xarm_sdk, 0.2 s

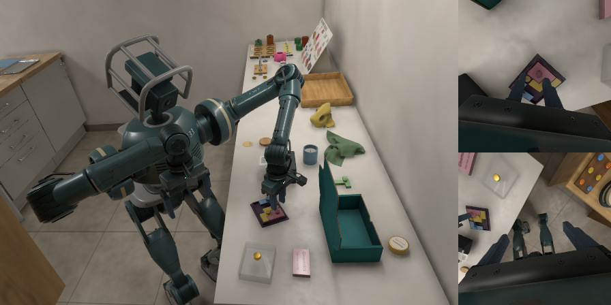R 353 -103 244, 0 0 -100, 0 -100 0, 110. L 394 195 57, -1 1 -100, 10 -99 -1, 34. Base. Camera 952 -368 851, -67 46 -58, 63 77 -11
right.set_servo_cartesian([352.5, -103.1, 244.1, -179.9, 0.1, 0.0])
right.set_gripper_position(850)
left.set_servo_cartesian([394.3, 195.1, 56.6, -179.7, 0.3, 5.8])
left.set_gripper_position(265)
base.move(0.0, 0.0, 0.0)

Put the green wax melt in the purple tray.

right.set_servo_cartesian([352.2, -102.9, 244.3, -180.0, 0.0, 0.0])
left.set_servo_cartesian([376.8, 228.5, 84.7, -179.7, 0.3, 5.6])
base.move(-0.1, 0.0, 0.0)
